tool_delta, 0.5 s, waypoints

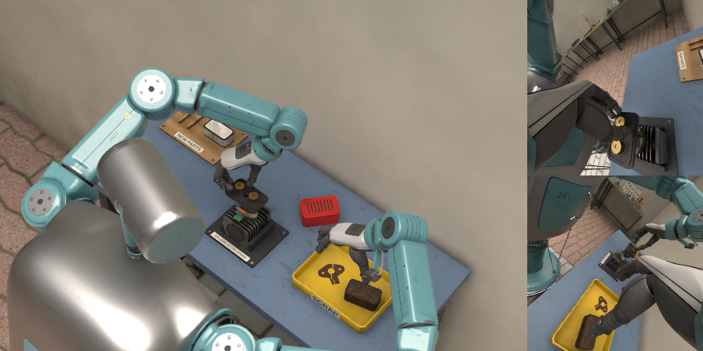R 177 1497 975, -1 100 0, -76 -1 65, 96, tips 15 -11 123, 21 104 124, 4 104 125. L -38 1508 1190, 1 100 1, 100 -1 0, 27, tips 15 -24 124, 21 -67 126, 3 -67 126. Base. Camera 1680, 1 78 63, 100 -1 0

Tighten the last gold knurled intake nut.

R500500500t500500500i500500500m500500500 L499500497501500451499t500499500i500499500m501499500 B500500500
